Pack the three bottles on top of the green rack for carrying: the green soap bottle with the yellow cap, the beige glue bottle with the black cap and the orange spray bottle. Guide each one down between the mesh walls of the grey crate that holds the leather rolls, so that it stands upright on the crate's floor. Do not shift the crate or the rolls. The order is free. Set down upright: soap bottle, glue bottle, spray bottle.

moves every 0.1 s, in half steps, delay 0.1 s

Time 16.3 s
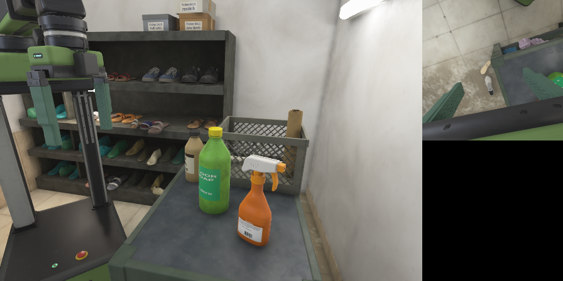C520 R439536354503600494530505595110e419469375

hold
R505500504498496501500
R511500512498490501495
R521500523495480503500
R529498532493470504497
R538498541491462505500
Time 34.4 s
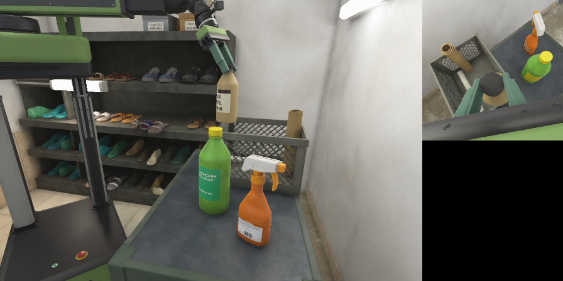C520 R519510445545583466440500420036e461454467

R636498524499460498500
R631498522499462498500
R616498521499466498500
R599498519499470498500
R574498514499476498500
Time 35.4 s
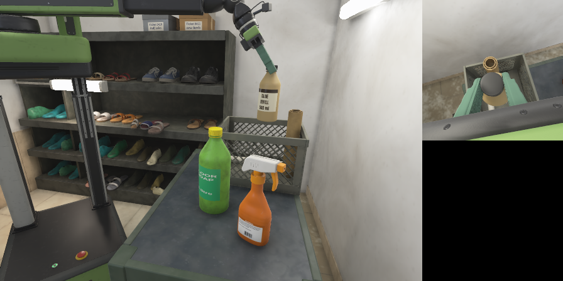C520 R554509451554583483472499404036e492454463

hold
hold
hold
R500502500
R500508500e499512498
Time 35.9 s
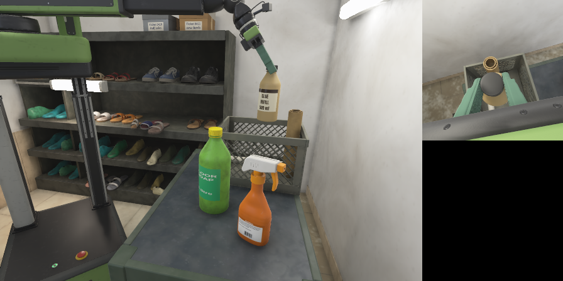C520 R554509451554583483472499404036e493454462

R500520500e497522499
R500534500e497536499
R500548500e501546497
R500560500e504554498
R500568500e505558497
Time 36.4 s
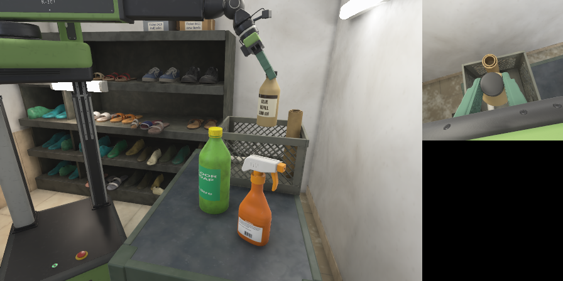C520 R554515451554583483472499404036e493459462

R500568500e505560497
R500568500e504560498
R497566499e499560498
R497566499e501560497
R497566499e499560498
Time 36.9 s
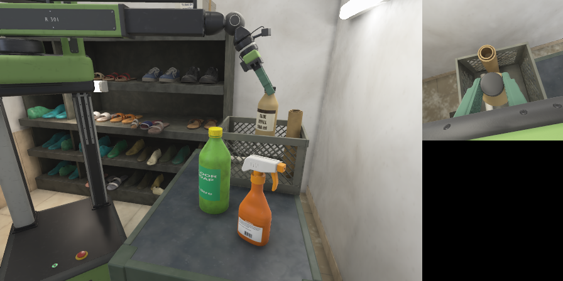C520 R554528451552584484472499404036e494471462

R500564500e500560500
R500564500e500560500
R500566500e502560499
R500564500e500560500
R500564500e500560500
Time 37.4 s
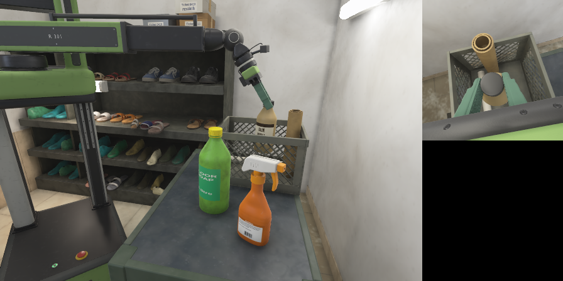C520 R554541451552584484472499404036e494484462

R500564500e499560498
R498564501e500560500
R498566501e500560500
R500564500e500560500
R500560500e497560499
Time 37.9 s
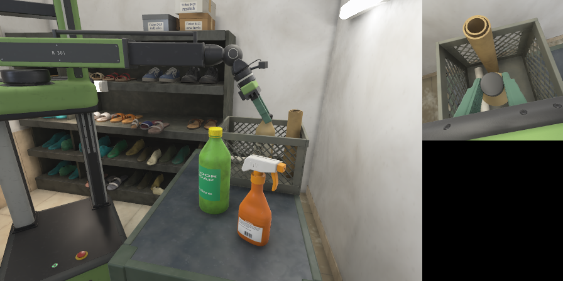C520 R554553451553584484472499404036e493496462

R500550500e491558500
R500536500e491544500
R498520501e496526500
Re497512499
hold
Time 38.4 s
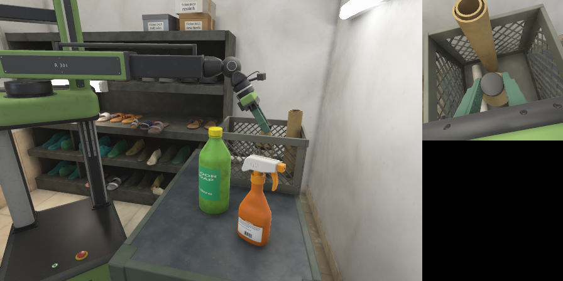C520 R554562451554583483472499404036e493506462

hold
hold
R499500498
R499502498
R500504500
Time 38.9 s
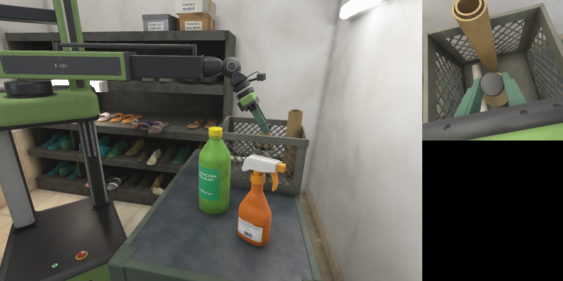C520 R554562451554583483472499404036e493506463

R500506500
R500508500
R500508500
R500510500e497512499
R500510500e499514498
